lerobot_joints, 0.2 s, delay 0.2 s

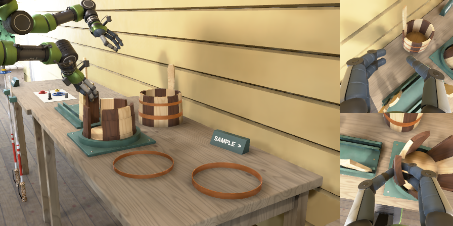R joints -19 -18 103 40 -56 66, 441 -57 160, 58 6 -81, 23 -97 9, 6, tips 0 -10 144, 12 13 146, -12 12 146. L joints 11 21 85 50 -107 30, 671 183 331, 61 -37 -70, -67 -71 -21, 43, tips 0 31 146, 12 -30 147, -12 -30 147. Torso joints 840. Base. Camera -29 -1391 481, 52 81 -27, 84 -54 0
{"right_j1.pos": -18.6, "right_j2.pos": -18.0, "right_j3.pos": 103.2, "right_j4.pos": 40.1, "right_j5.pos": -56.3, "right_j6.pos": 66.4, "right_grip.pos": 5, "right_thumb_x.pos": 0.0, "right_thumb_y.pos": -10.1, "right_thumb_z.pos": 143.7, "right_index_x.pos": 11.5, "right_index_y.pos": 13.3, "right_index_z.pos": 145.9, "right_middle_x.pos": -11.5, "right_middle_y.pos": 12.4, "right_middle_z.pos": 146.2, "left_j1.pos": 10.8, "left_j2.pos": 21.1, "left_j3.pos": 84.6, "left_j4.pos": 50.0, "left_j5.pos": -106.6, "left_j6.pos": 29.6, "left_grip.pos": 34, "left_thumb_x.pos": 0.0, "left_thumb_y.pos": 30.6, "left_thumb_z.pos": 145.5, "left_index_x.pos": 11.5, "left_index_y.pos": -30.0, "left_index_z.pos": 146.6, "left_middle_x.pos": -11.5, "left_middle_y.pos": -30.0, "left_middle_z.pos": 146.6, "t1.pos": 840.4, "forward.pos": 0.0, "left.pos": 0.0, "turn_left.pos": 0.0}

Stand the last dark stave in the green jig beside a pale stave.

{"right_j1.pos": -17.0, "right_j2.pos": -17.5, "right_j3.pos": 102.4, "right_j4.pos": 40.1, "right_j5.pos": -57.7, "right_j6.pos": 65.5, "right_grip.pos": 0, "right_thumb_x.pos": 0.0, "right_thumb_y.pos": 18.8, "right_thumb_z.pos": 125.9, "right_index_x.pos": 11.5, "right_index_y.pos": -11.7, "right_index_z.pos": 132.9, "right_middle_x.pos": -11.5, "right_middle_y.pos": -14.5, "right_middle_z.pos": 132.2, "left_j1.pos": 10.8, "left_j2.pos": 21.1, "left_j3.pos": 84.6, "left_j4.pos": 50.0, "left_j5.pos": -106.6, "left_j6.pos": 29.6, "left_grip.pos": 35, "left_thumb_x.pos": 0.0, "left_thumb_y.pos": 30.6, "left_thumb_z.pos": 145.7, "left_index_x.pos": 11.5, "left_index_y.pos": -30.3, "left_index_z.pos": 146.6, "left_middle_x.pos": -11.5, "left_middle_y.pos": -30.3, "left_middle_z.pos": 146.6, "t1.pos": 840.4, "forward.pos": 0.1, "left.pos": -0.2, "turn_left.pos": 0.0}
